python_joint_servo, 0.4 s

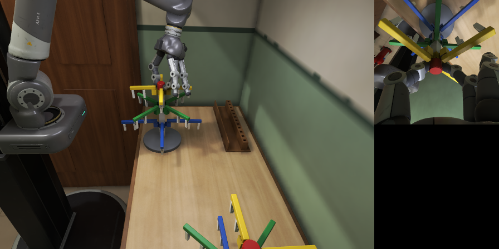R joints -26 15 -7 99 -39 101 33, 479 108 291, -22 -26 -94, 74 -67 1, 22, tips 0 -26 175, 30 105 172, 0 20 177, -30 95 176. Torso joints 724. Base. Camera 512 -699 675, 7 81 -58, 100 -6 4
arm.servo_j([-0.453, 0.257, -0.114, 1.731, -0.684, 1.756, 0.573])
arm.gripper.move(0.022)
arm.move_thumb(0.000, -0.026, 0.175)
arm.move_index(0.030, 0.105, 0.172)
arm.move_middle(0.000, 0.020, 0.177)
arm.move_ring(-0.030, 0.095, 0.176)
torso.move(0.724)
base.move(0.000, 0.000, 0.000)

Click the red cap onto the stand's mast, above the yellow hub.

arm.servo_j([-0.452, 0.256, -0.115, 1.729, -0.686, 1.760, 0.569])
arm.gripper.move(0.010)
arm.move_thumb(0.000, -0.027, 0.175)
arm.move_index(0.030, 0.106, 0.172)
arm.move_middle(0.000, 0.021, 0.177)
